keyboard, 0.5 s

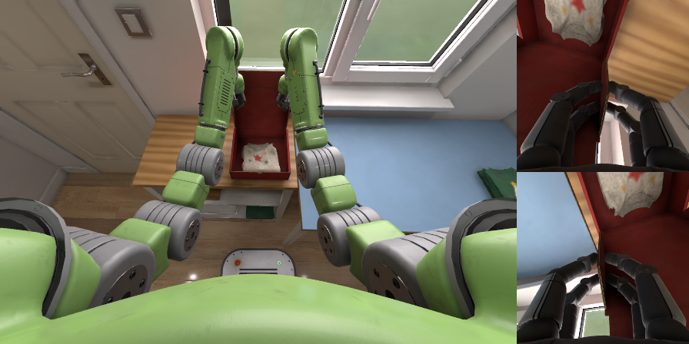R 121 517 563, 7 97 25, -96 0 28, 6, tips 18 -12 147, 18 10 146, -18 11 146, -18 -9 147. L -100 516 569, -6 97 25, -97 0 -24, 5, tips 18 13 147, 18 -8 146, -18 -11 146, -18 9 147. Base. Head 0 62. Camera 775, 0 88 47, 100 0 0

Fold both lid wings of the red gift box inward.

R> d7 s2 q10 z38 thumb 0 -23 -1 index 0 15 2 middle 0 14 0 ring 0 -17 0 L> a6 s1 e11 z40 thumb 1 23 -1 index 0 -18 0 middle 0 -15 0 ring 0 18 0
